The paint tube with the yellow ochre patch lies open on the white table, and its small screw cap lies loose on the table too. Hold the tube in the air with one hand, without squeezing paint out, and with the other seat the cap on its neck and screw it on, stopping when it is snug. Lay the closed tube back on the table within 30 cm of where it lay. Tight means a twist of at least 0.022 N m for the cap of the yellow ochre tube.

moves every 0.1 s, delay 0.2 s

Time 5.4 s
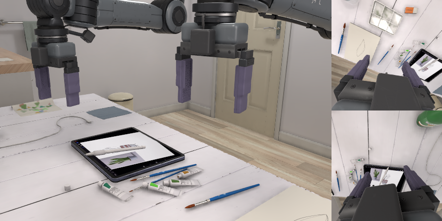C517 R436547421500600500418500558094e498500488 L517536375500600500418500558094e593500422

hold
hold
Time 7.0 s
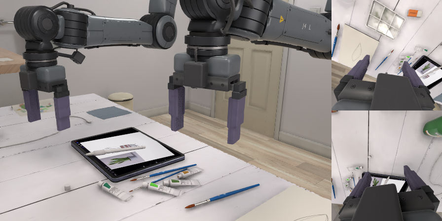C517 R434560419500600500417500556094e494513486 L516549374500600500417500556094e590513422

hold
hold
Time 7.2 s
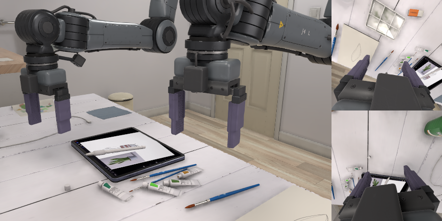C517 R434560418500600500417500556094e494514486 L516549374500600500417500556094e590514422

hold
R501502499500495500460 L500504505499501501460
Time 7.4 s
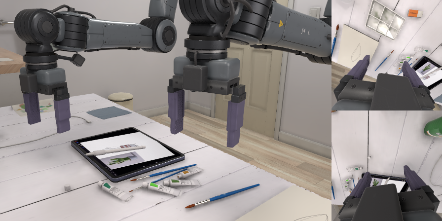C517 R434560418500600500417500556094e494513486 L516549374500600500417500556094e590513422

R503504497500489500460 L499508510498502502460
R505508495500481500460 L498513518497503503460
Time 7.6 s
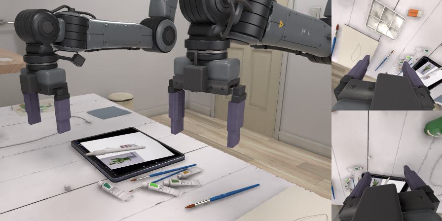C517 R434560418500600500415500553094e494513486 L516550375499600499417500557094e591513423

R506510493500473500460 L496517524495504504500
R507511492500469500460 L496520528494505505460
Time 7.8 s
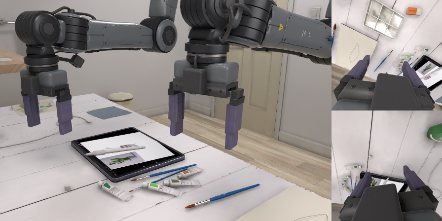C517 R435562418500600500411500546084e494513486 L515552377498600498418500558090e592514423

R508511490500467500460 L496521529494505505460
R508511490500467500500 L495521529494505505469
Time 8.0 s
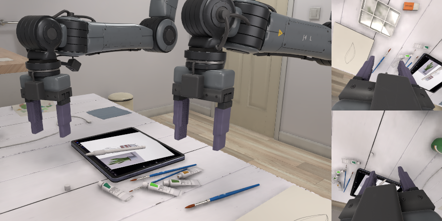C517 R436565415500600500402500518054e494513484 L514557385494600493421499561054e599516426

R507511490500467500500 L495521529494506506500
R507511491500467500500 L495521530494506506500
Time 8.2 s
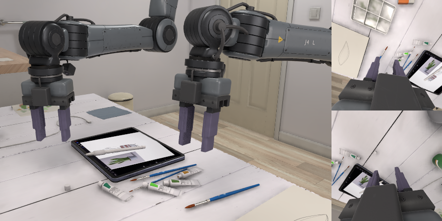C517 R438566414500600500400500499039e494513484 L514560389491599489423500564032e602516426

R508512492500468499500 L495521530494505506500
R507511491499468499500 L495520529495505505500
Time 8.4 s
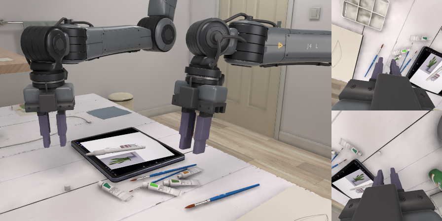C517 R439569411500600500404500474023e493513483 L512565396486598485426500567023e607516425

R507511490499467500500 L496520528495505505500
R507513491500470500500 L496520524496504504500
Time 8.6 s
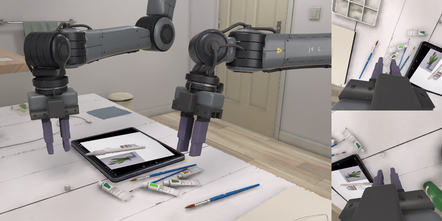C517 R441572410500600500413501451023e492512482 L511570403481596481428500570023e611516422

R507514491500474500500 L498520519497503503500
R507516490500482500500 L498518514
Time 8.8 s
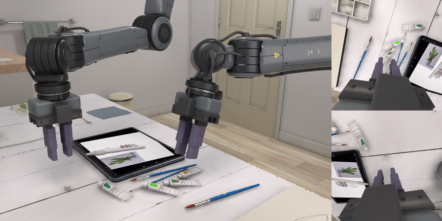C517 R443574408500600500428500430023e490512481 L511574409477595478431500572023e613515417

R507519491500490500500 L499516509
R506516493 L499512507
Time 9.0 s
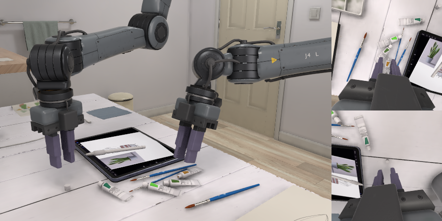C517 R445579405500600501444501417023e486510480 L510580413475594476432500574023e612514414

R504511496499499500500 L500507504
R502505498 L500503502
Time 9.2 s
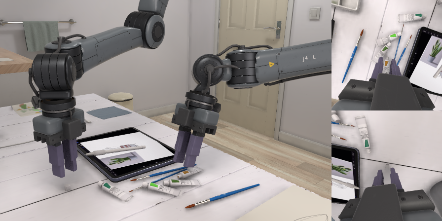C517 R446583403500600501447501415023e485509479 L510583415475594477432500574023e612515415

hold
R500500500
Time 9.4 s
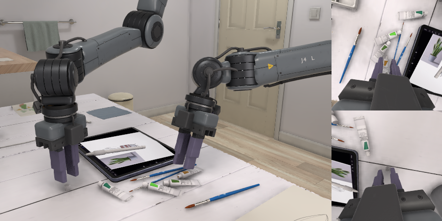C517 R447584403500600500447500415023e484509479 L510583415475594477432500574023e612515415

hold
R500501500 L500501500
R499504500 L500504500
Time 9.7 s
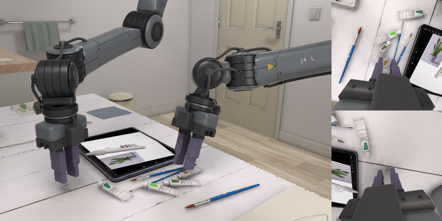C517 R447584403500600500447500415023e484509479 L510583415475594477432500574023e611515415

R498506500 L500508501
R499508500 L501511501
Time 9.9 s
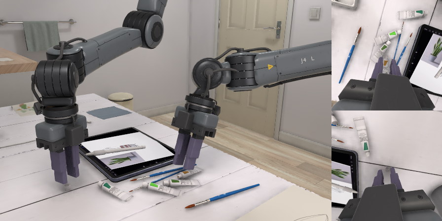C517 R447584403500600500447500415023e484509479 L510584415475594477432500574023e611515415

R500510500 L501511501
R500510500 L502509502
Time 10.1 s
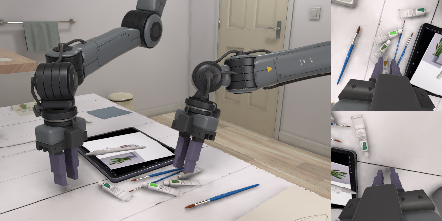C517 R446586403500600500447500415023e484509479 L510586415475594477432500574023e611515416

R500508500 L502506502
R500505500 L502503502
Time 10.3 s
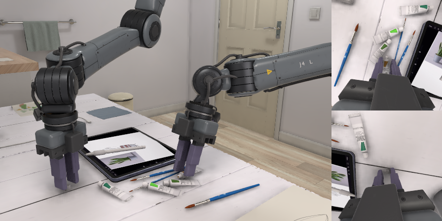C517 R446589403500600500447500415023e482508479 L510589416475594477432500574023e611515416

L502503502500501500500
hold
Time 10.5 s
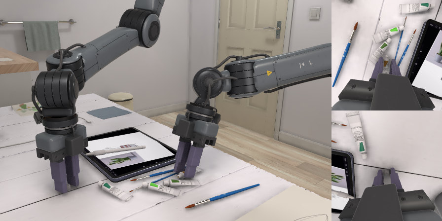C517 R446590403500600500447500415023e482508479 L510589416475594477432500574023e611515416

hold
R500501501500500500488 L502503502500500499496
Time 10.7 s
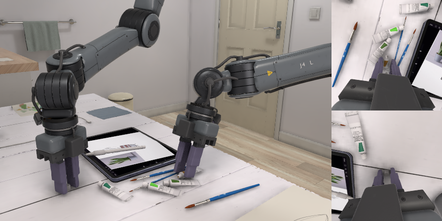C517 R446590402500600500447500415023e482508478 L510589416474594477433500574023e611515416

hold
hold
hold
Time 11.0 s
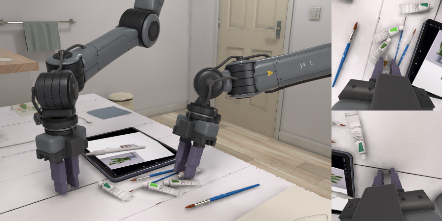C517 R446590402500600500447500415023e482508478 L510589416474594477433500574023e611515416

L502502501500500500497
R500500500500500500497
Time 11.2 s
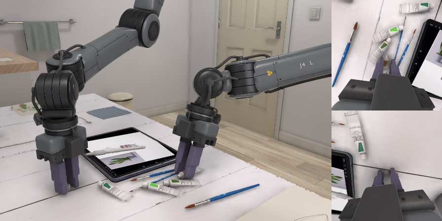C517 R446590402500600500447500415012e482508478 L511589416474594477433500574020e611515416

R500499500 L501501501
R501496501 L501497501500501499496
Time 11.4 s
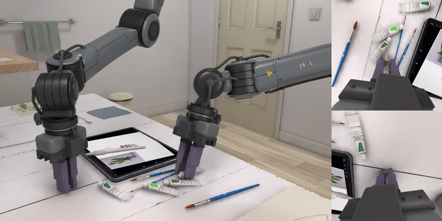C517 R446590403500600500447500415012e482508478 L511589416474594477432500574019e611515416

R501492501 L501493501500501499509
R500486500 L500486500
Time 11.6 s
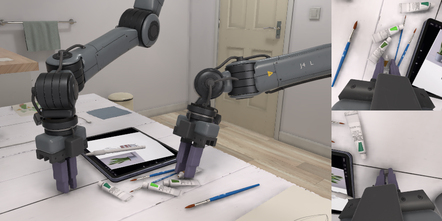C517 R446590402500600500447500415012e482508478 L511589416474594477432500574019e611515416

R500482500 L500481499
R500485500 L500484499
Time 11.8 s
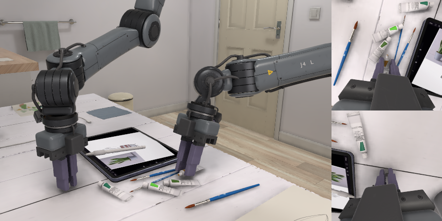C517 R446588403500600500447500415012e483509479 L511588417475594477433500574019e612515416

R501490500 L500490500
R500495500 L500495500
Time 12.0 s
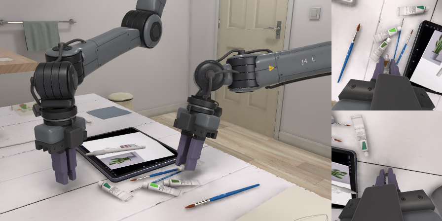C517 R446584403500600500447499415012e484509479 L511584416475594477433500574019e613515415

L500498500
hold
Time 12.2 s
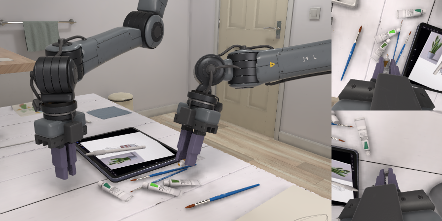C517 R446582403500600500447500415012e485509479 L511581416475594477433500574020e613515415

hold
hold
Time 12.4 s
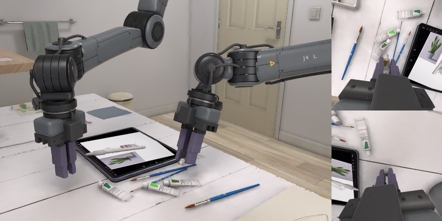C517 R446581403500600500447500415012e485509479 L511581416475594477433500574020e613514415

Re491496497
Re485493496
R499499499e484493496
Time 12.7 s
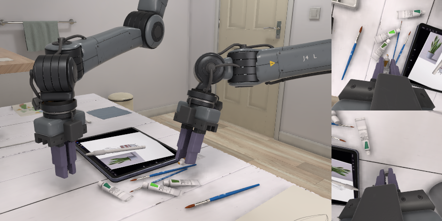C517 R446582403500600500447500415012e485509479 L511581416475594477433500574020e613514415

Re484492495
Re483491495
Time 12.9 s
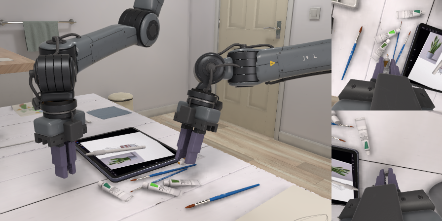C517 R446581403500600500447500415012e482508479 L511581416475594477433500574020e613514415

Re482490496
Re482490496
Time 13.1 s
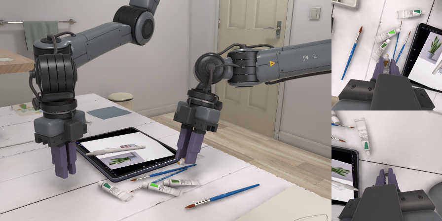C517 R446581402500600500447500415012e476505478 L511581416475594477433500574020e613514415

Re481488495
Re481488495
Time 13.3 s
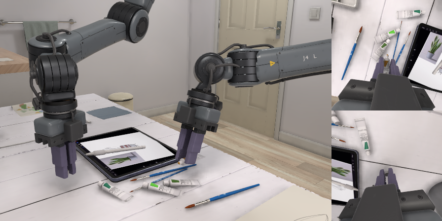C517 R446581402500600500447499415012e474504477 L511581416475594477433500574020e613514415

Re482487496
Re483487496
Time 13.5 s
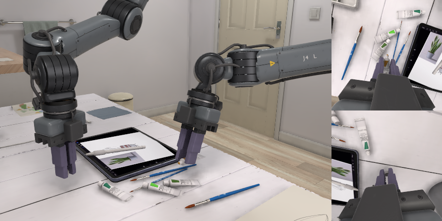C517 R446581402500600500447500415012e470502477 L511581416475594477433500574020e613514415

Re484486495
Re484486495
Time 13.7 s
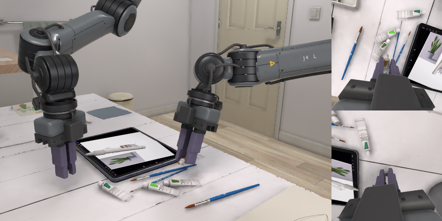C517 R446581402500600500447499415012e466499476 L511581416475594477433500574020e613514415

Re485486495
Re486486495
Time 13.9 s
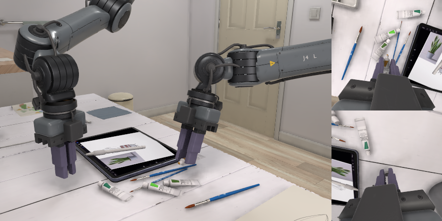C517 R446581402500600500447500415012e462496475 L511581416475594477433500574020e613514415

Re487486494
Re487486494
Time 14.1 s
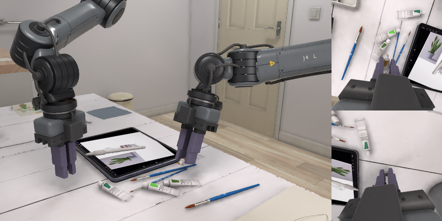C517 R446581402500600500447500415012e459493474 L511581416475594477433500574020e613514415

Re488485494
Re489485493
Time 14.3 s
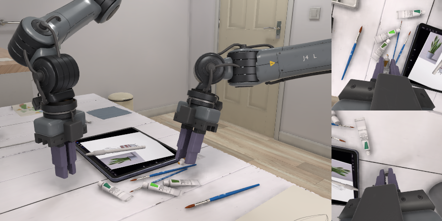C517 R446581402500600500447500415012e454488472 L511581416475594477433500574020e613514415

Re490484493
Re490484493
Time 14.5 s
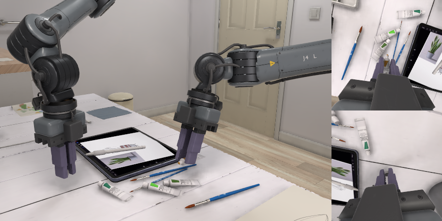C517 R446581402500600500447500415012e453487472 L511581416475594477433500574020e613514415

Re491484492
R502496500500496500500 L498498498499501502500
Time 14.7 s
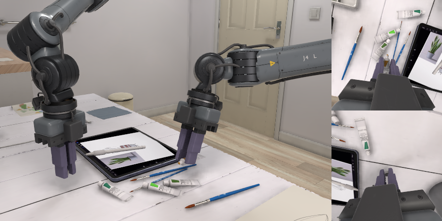C517 R446581402500600500447500415012e451483470 L511581416475594477433500574020e613514415

R505491500499489500500 L496494494496502505500
R510483498497479499500e487488507 L494489489492505509500
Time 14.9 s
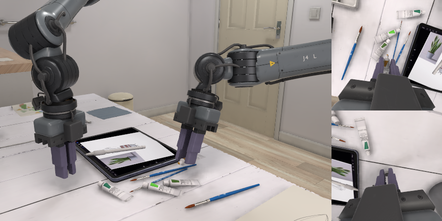C517 R446581402500600500448500415012e449480469 L511581416474594477433500574020e613514415

R514475496495469499500e483482507 L490484484489509513500
R516469495494462500500 L488481480486510515500
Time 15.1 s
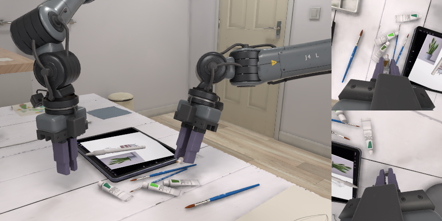C517 R449577402500600497463498407012e446477470 L509578414467590472436500577020e614513408

R519467496494459500500 L488480480485511517500
R520466496494459499500 L488480481485511517500
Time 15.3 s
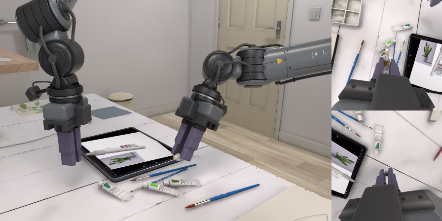C517 R451572401501600494483495402012e443474471 L507575411457585468441501581020e614511404

R520466496494459499500 L488481480485511517500
R520467496494458500500 L488483480484511518500e498490484
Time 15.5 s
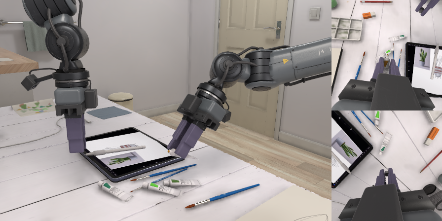C517 R457563400505599489523488403012e439468475 L504570405441571462449504586020e613505392

R521467496494458500500 L489485482484511518500e498492488
R522470495493459500500 L489487482485511517500
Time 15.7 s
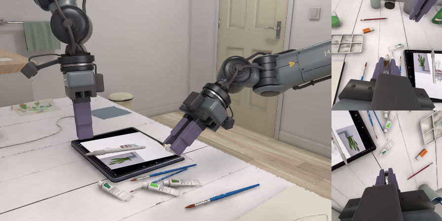C517 R460557400507599487545485412012e437466475 L502567402432562460454507589020e613504390

R523475493492459501500 L489488482485511517500
R525483491491459502500 L489488483485511517500
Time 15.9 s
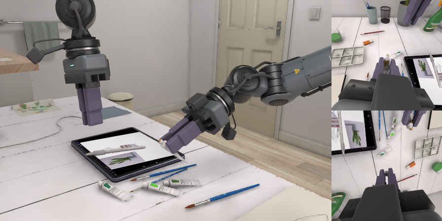C517 R466548398513598485576481438012e435460476 L499563397419543461462513592020e613501386

R528488489490459503500 L490487484484511518500
R530491488489460504500 L491487485485511517500
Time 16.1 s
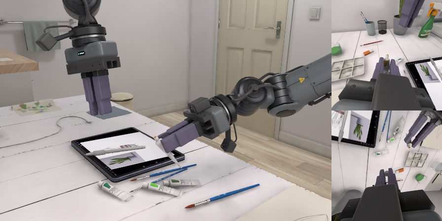C517 R470545397515597483588479458012e434459475 L497561394413531463467518593020e613501386

R530493488488461504500 L491488486486510516500e486501502
R527495488489464504500 L493490489489508513500
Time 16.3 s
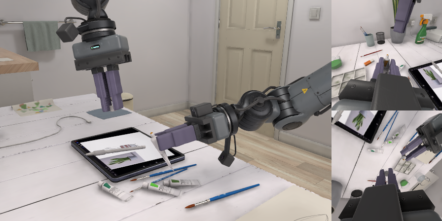C517 R476543394518596481597480490012e435458473 L495558390407515468472525593020e611501386

R523498491491469503500 L495493493492506509500
R518503493493479502500 L498497496
